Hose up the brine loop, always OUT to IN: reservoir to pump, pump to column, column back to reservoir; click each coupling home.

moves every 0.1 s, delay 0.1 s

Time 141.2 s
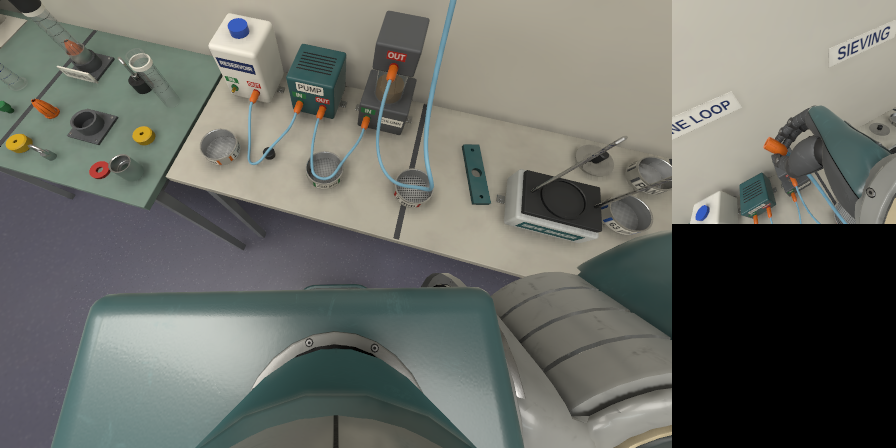C572 R530519354457562566583497556013t515530624i523559626m507558625r490543556l478542551e605511281

R498500498
hold
hold
hold
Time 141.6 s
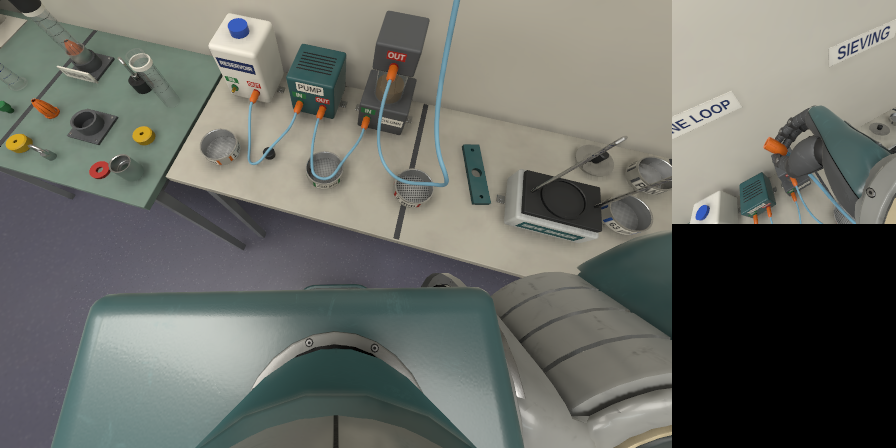C572 R530519353457562566583497556013t515530624i523559626m507558625r490543556l478542551e604511281

hold
B500501500
B503505502
B507514504
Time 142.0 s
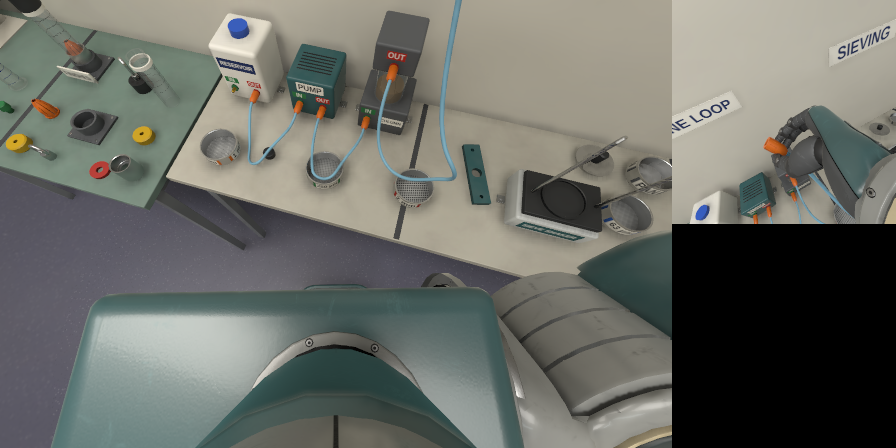C572 R530519353457562566583497556013t515530624i523559626m507558625r490543556l478542551e604511281

B511524507
B516534510
B520542513
B523548515
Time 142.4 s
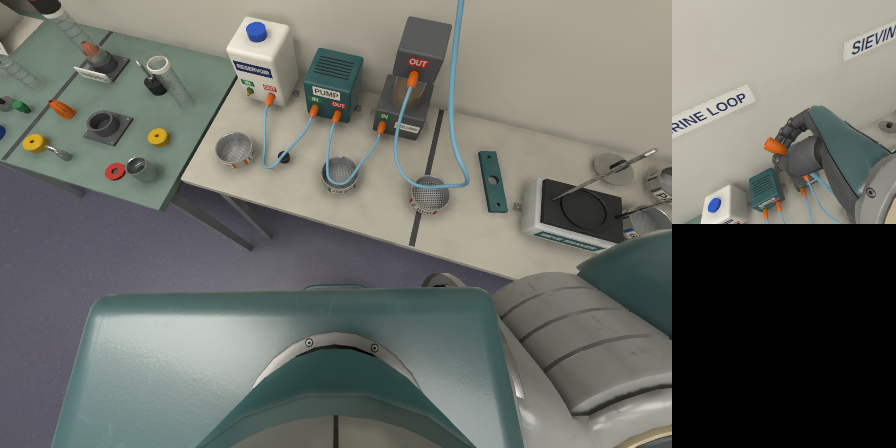C572 R529519354457562566583497556013t515530624i523559626m507558625r490543556l478542551e605511281

B524553516
B526557517
B527560518
B528561519
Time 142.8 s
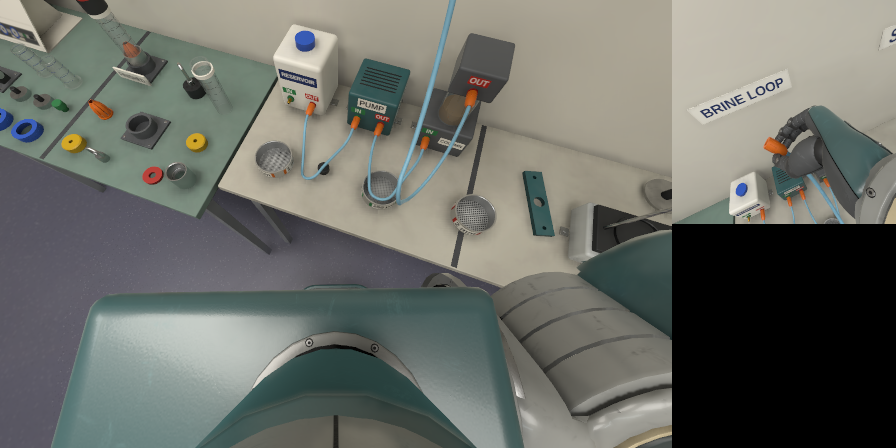C572 R530519353457562566583497556013t515530624i523559626m507558625r490543556l478542551e607511280

B528561519
B527559518
B526555516
B524550515
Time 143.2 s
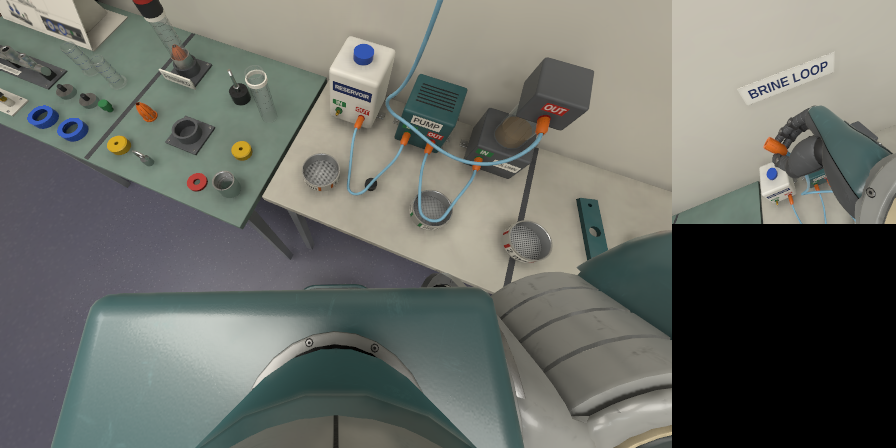C572 R530519353458562566583497556013t515530624i523559626m507558625r490543556l478542551e608511279

B521544513
B517537511
B513528509
B509519506
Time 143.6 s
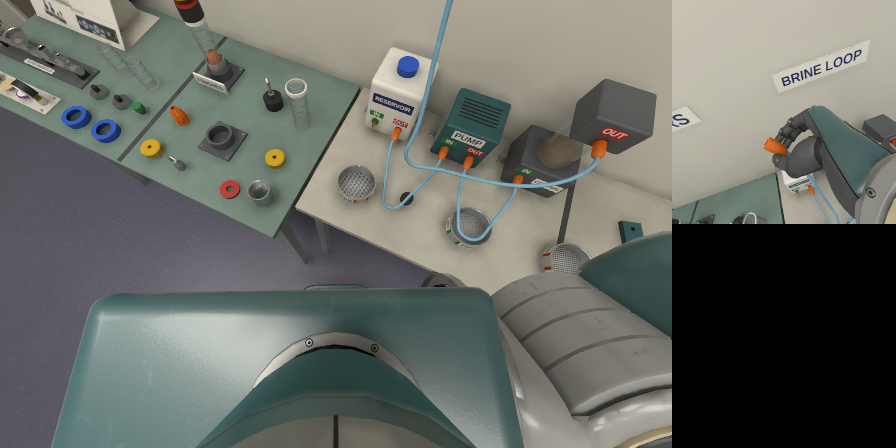C572 R531519353458562566583497556013t515530624i523559626m507558625r490543556l478542551e608511279

B505510503
hold
hold
hold
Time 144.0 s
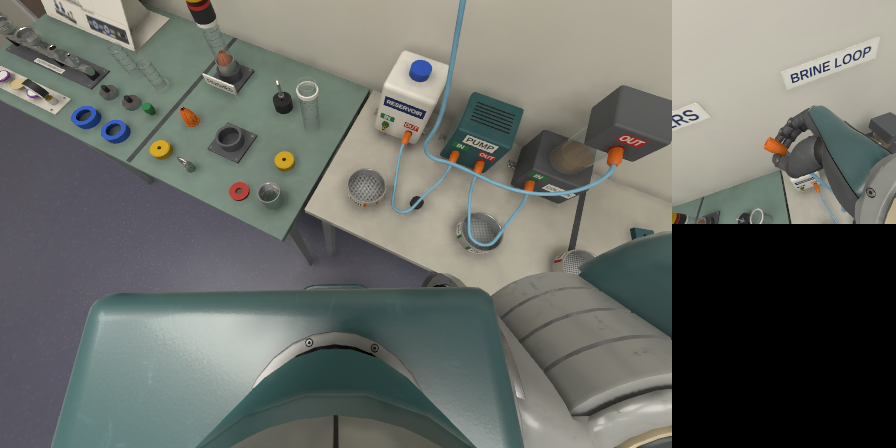C572 R531519353457562566583497556013t515530624i523559626m507558625r490543556l478542551e605511281

hold
hold
hold
hold
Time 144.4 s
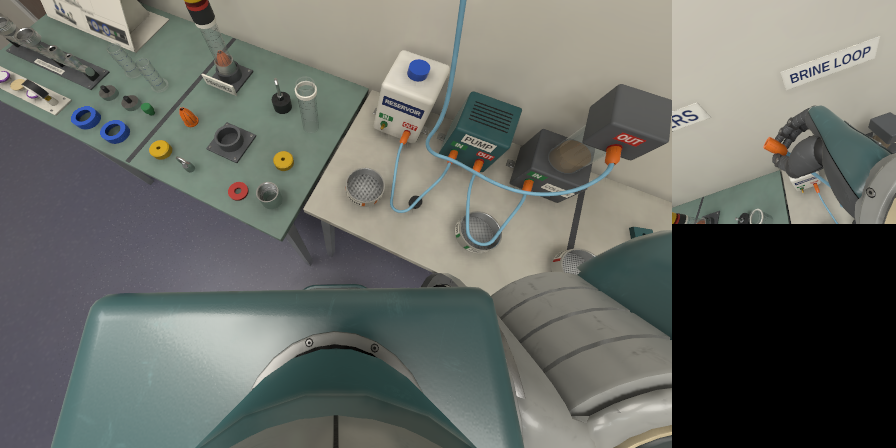C572 R530519353457562566583497556013t515530624i523559626m507558625r490543556l478542551e604511281

hold
hold
hold
hold
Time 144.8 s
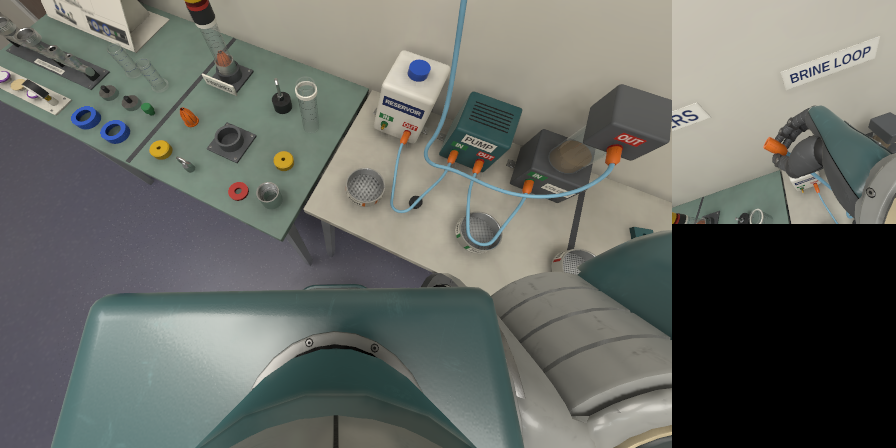C572 R530519353457562566583497556013t515530624i523559626m507558625r490543556l478542551e604511281

hold
R497508503498503501500
R496518508495505502500
R495530513491508503500t504523492
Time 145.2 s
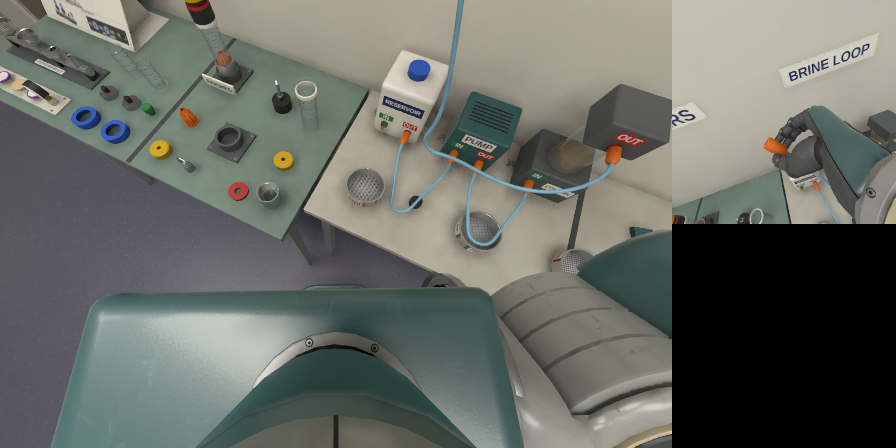C572 R530521355459563566584500554013t515530624i523559626m507558625r490543556l478542551e604511283

R495539517488511504500
R494547521487514506500
R494551523486515507500e483509526
R494554523487515509500e482512525
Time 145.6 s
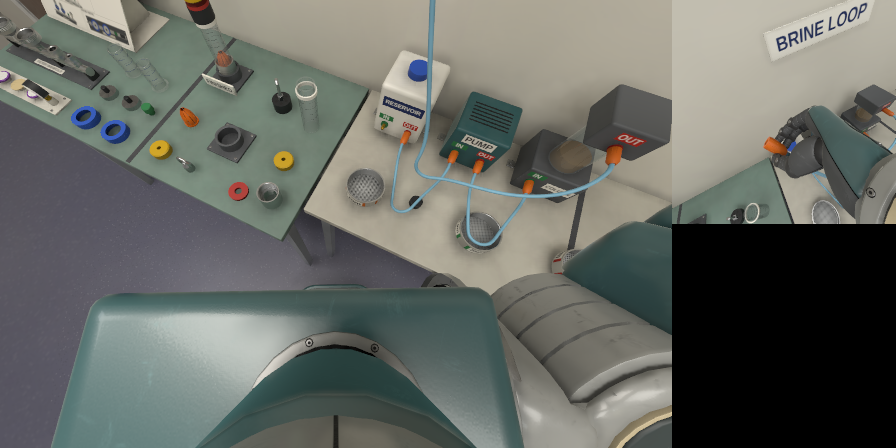C572 R528540363465571561592514537013t516530624i523560626m507558625r490543556l478542551e597513292

R495554522488516509500
R495555519488516509500
R495556515488515508500
R495557510489515506500
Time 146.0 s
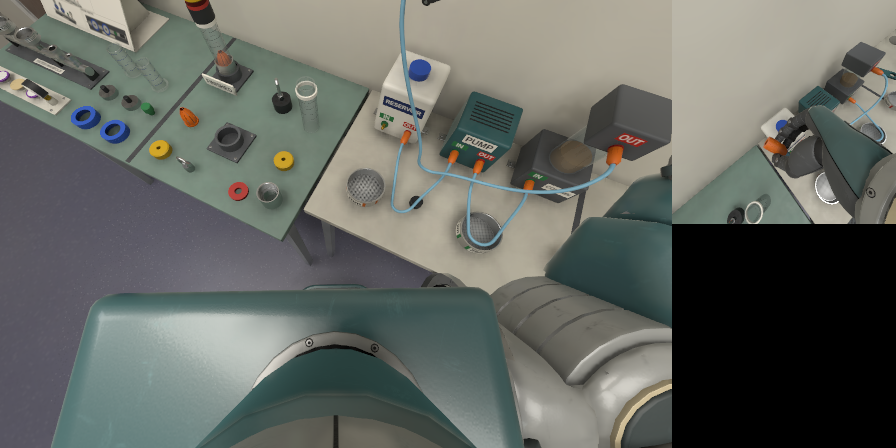C572 R526564372469578554594531510013t516530624i523560626m507558625r490543556l478542551e589519303

R495558504489514503500
R496558498488513500500
R496558493487512498500e480521517
R496557486486511495500e477522517
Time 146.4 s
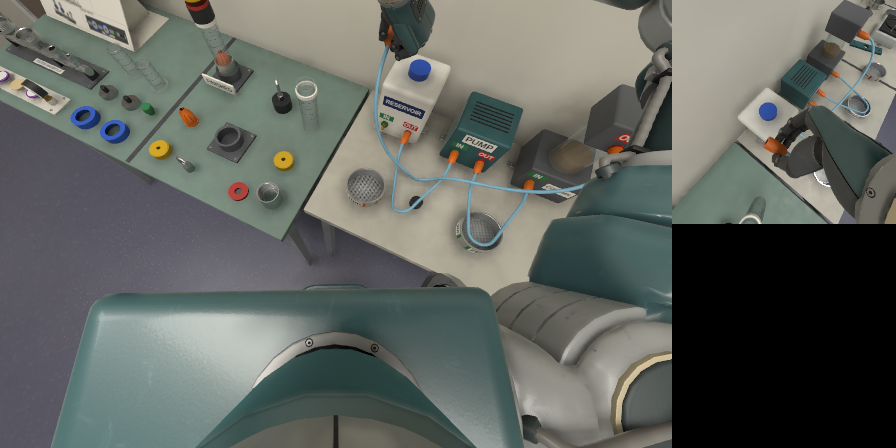C572 R525590373477586545593534484013t516530624i523560626m507558625r490543556l478542551e582530311

R497555482485510492500
R498554479485509491500
R498554478485508490500
R498555480485508491500
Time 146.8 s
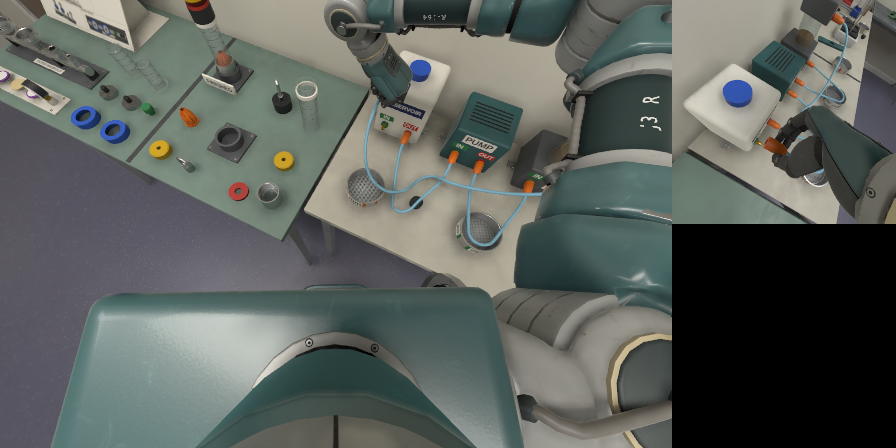C572 R525616364493596528592517465013t516530624i523560626m507558625r490543556l478542551e572541318

R499555484487507493500
R501551492491504495500
R502545499495502497500
R502534502498501499500t502523492i499489496
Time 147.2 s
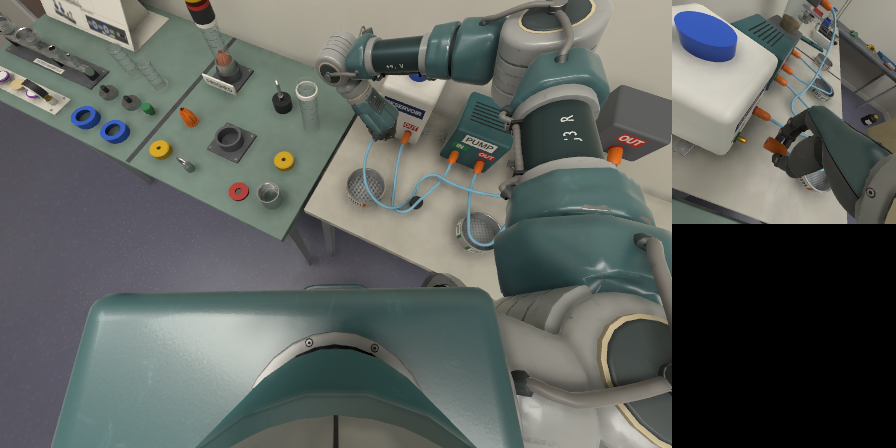C572 R526639359505599511590501456013t516530624i523560626m507558625r490543556l478542551e561555321

R502522502
R501510501
hold
R499500500500500500500
